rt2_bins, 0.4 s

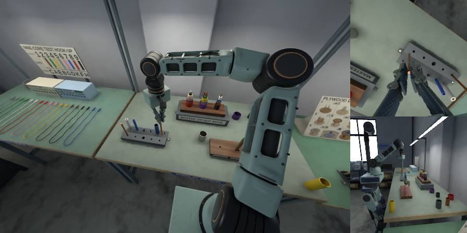R 367 290 1102, 1 1 -100, -73 68 0, 8. Base. Head 10 48. Camera -2 149 1553, 66 12 -74, 17 -98 0

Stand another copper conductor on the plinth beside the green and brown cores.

0 130 55 144 128 128 137 255 128 128 128 128 128
